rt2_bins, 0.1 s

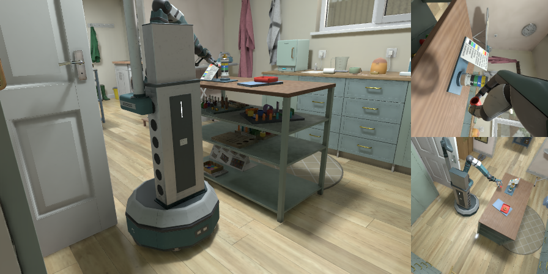R 161 -559 951, -36 -70 -62, 80 -57 18, 9, tips 15 29 124, 15 62 126, 6 45 63. Base. Camera -1261 772 1050, 73 -61 -30, -65 -76 -4

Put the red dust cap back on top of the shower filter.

0 132 120 136 119 137 132 255 128 128 128 128 128 128 128 128 128 128 128 128
